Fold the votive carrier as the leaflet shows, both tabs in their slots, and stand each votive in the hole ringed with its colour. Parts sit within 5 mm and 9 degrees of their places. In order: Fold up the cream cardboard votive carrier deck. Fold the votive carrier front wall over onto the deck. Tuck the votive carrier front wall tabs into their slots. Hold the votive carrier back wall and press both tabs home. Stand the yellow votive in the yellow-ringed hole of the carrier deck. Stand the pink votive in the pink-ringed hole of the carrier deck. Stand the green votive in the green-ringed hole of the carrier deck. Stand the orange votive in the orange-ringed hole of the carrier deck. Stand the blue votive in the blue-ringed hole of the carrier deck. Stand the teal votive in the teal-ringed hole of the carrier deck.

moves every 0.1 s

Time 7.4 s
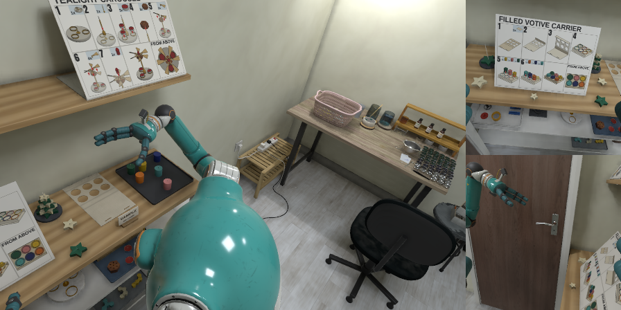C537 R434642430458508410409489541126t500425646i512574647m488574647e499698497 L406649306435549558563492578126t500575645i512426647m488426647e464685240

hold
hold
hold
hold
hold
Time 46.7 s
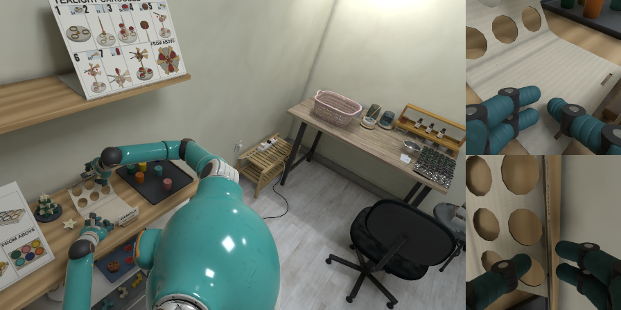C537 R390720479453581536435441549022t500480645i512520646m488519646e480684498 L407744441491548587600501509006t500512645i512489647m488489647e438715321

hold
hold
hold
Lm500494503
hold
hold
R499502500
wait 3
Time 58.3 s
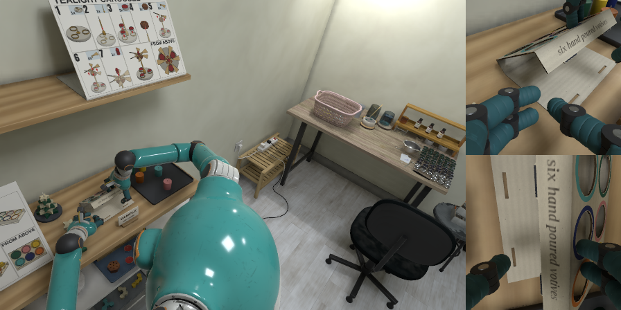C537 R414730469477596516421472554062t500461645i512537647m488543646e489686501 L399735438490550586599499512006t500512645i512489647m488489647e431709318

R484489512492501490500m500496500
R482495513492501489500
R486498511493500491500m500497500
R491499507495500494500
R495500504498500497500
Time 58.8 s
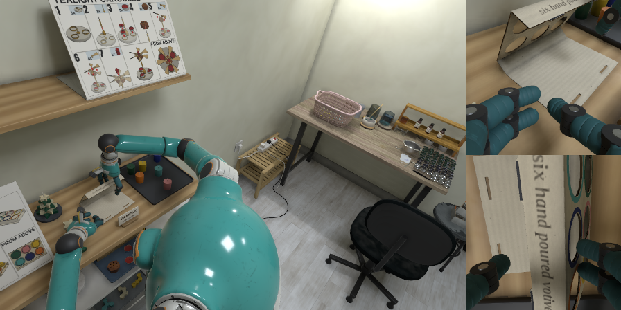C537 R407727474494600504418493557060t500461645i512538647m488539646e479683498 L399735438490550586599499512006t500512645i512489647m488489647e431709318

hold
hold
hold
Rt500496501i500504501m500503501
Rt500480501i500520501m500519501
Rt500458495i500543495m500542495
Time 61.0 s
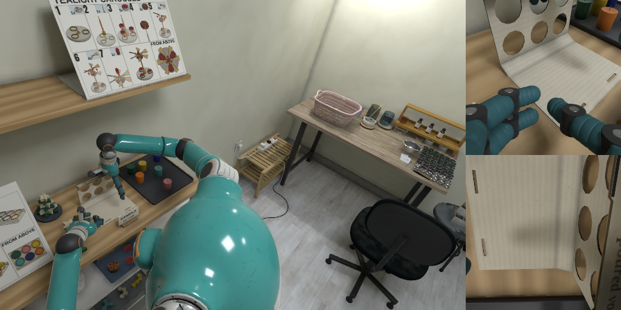C537 R406727474495600504418494557126t500425645i512575646m488575646e478683497 L399735438490550586599499512006t500512645i512489647m488489647e431709318

hold
hold
R499499501500501500500t500502501i500497501m500498501 L502502504
R497497502t500506503i500494503m500495502 L504504508499501500500
R496497503500502500500t500505500i500495500m500495500 L508506513499503500500
R497497503t500503499i500496499 L510508517500503500500
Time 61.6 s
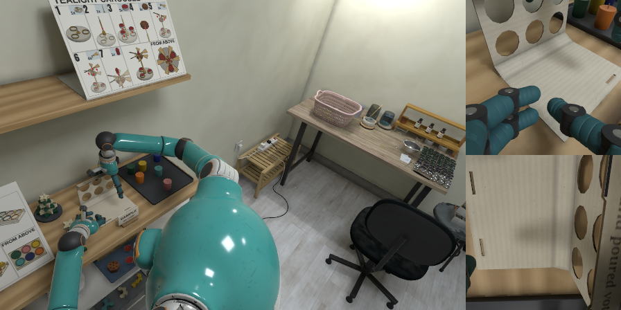C537 R405726475495600504419494559123t500429647i512570648m488570648e477683497 L401737442491551586599499510006t500512645i512489647m488489647e431708321

R497498502500502501500i500498499 L511509519500503500500
R497498502t500502499i500497499m500498499 L510508517499503500500
R497498502501501500500t500504500i500495500m500497500 L507509511
R497498502501502500500t500504500m500496500 L503510505
R497499502t500504500i500495500m500496500 L501509502
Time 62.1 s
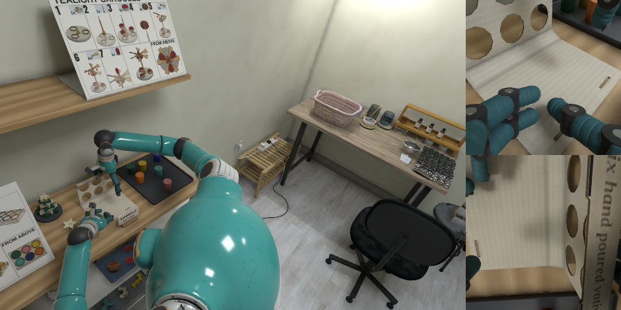C537 R404725476495600505421493561114t500434646i512564647m488566647e476682497 L405742449495552586600499507006t500512645i512489647m488489647e432708329

R497499503500501501500t500507500i500495500m500496500 L501508500
R497499503t500503500i500495500m500496500 L501505500
R498499502t500505500i500495500m500493500
R498500502501500501500t500501500i500495500m500496500
R497500502t500506500i500495500m500493500
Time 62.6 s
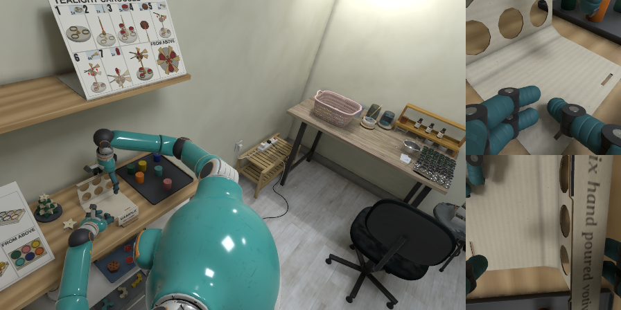C537 R402724477493600505422491562100t500440646i512557647m488558647e476682497 L405743449494551586600500507006t500512645i512489647m488489647e433708329

R497500502t500507500i500495500m500496500
R497500502i500495500m500493500
R498500503t500507500i500495500m500496500
R498500503501500501500t500504500i500495500m500496500
R498499502t500506500i500495500m500496500 Lm500501499
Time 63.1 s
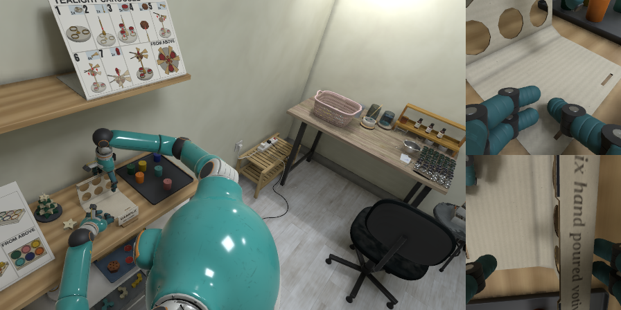C537 R401724479493600506422490562084t500449646i512550646m488551647e475682497 L405743449494551586600500507006t500512645i512489647m488489647e433708329

R498500502i500495500
R497500502t500506500i500495500m500496500
R497500502501500501500i500495500m500492500
R498499502t500506500i500495500m500496500 L500502499m500502500
R498499502i500495500m500493500
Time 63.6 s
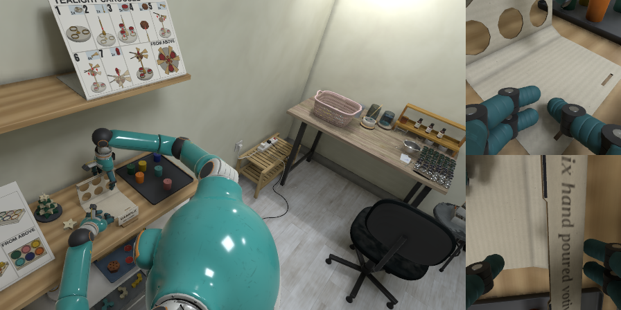C537 R399724479492599508422489562070t500456646i512543646m488544647e475681496 L405743449494551586600500507006t500512645i512489647m488488646e433708329

R498500502500500501500t500506500i500495500
R498500502501500501500i500495500m500495500 Lm500502500
R498500502t500504500i500495500m500495500
R498499502501500501500t500505500i500495500m500495500
R498500502t500505500i500495500m500495500
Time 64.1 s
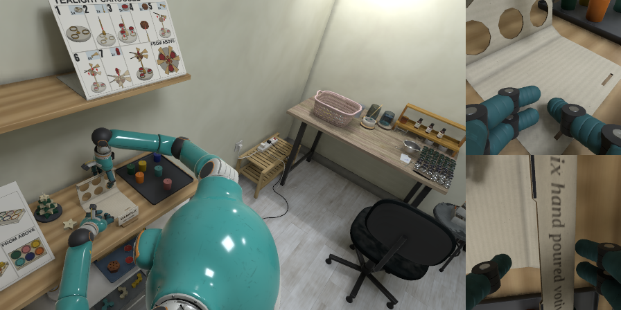C537 R398724480490599509422487561057t500463646i512536647m488537647e475681496 L405743449494551586600500507006t500512645i512489647m488489647e433708329

R498500502t500505500i500495500m500495500
R498500501500500501500t500506500i500495500m500494500
R498499501501500501500i500495500m500494500
Rt500503499i500498500m500498499
Rt500507498i500495499m500495499
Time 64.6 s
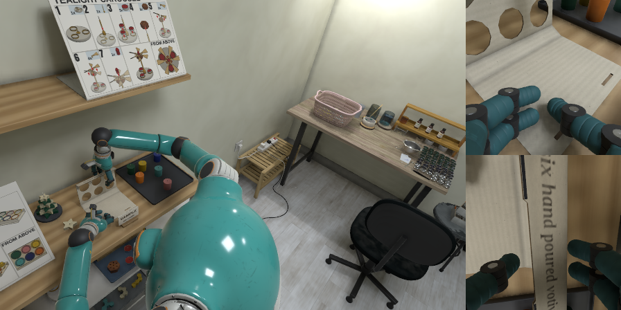C537 R397724481489599510422485561043t500470646i512529647m488530647e474681496 L405743449494551586600500507006t500512645i512489647m488489647e433708329

Rt500501500i500499500m500498500
Ri500499500
hold
L500505500
L501507500
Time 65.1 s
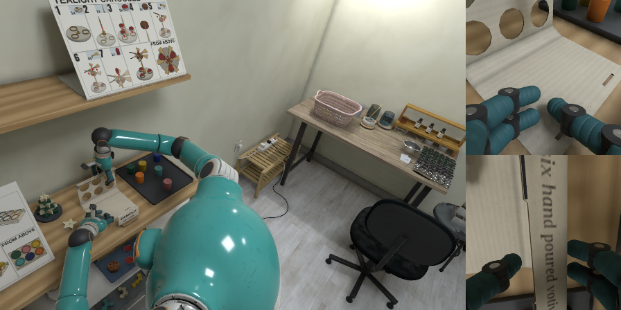C537 R397724481489599510422485561040t500471646i512528646m488528647e474681496 L405743449494551586600500507005t500512645i512489647m488490646e433708329

L501508499
R500501501 L501509499499501499500
hold
Lm500500501
L502509499
hold
Rt500502500i500497500m500497500 Lm500499501
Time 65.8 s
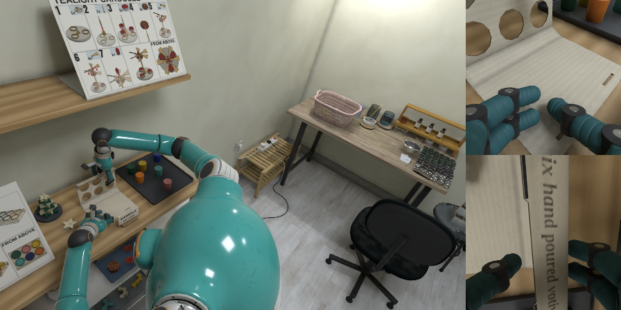C537 R397724481489599510422485561040t500471646i512528646m488528647e474681496 L405743449494550586600500506005t500512645i512489647m488490646e433708329

Rt500504499i500498500m500497499 L502507499
Rt500504500i500497500m500496500 L501505499
R498499501t500502500i500499500m500498500 L500504500
R497499503t500505499i500496499m500496499 L498504502m500500501
R495499505t500504500i500496500m500495500 L496504505
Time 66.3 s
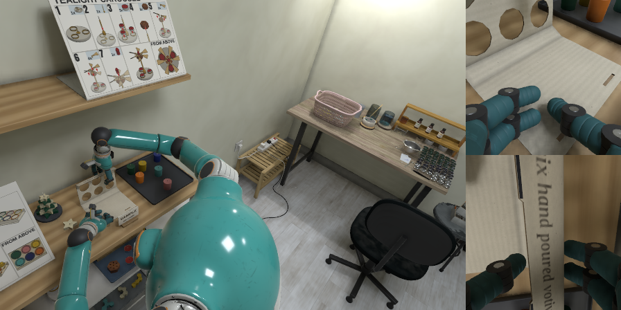C537 R397724482489599510422485561030t500477645i512524646m488523646e474681496 L404743450495551586600500506005t500512645i512489647m488491646e433708330

R493500508t500505500 L495504507m500498502
R491500510t500504501i500497501m500496501 L492504508m500496502
R489501511t500504500i500496500m500495500 L491504510m500494503
R488500511t500504500i500496500m500495500 L490504510m500492503
R489500511t500505500i500495500m500494500 L490504510m500491504
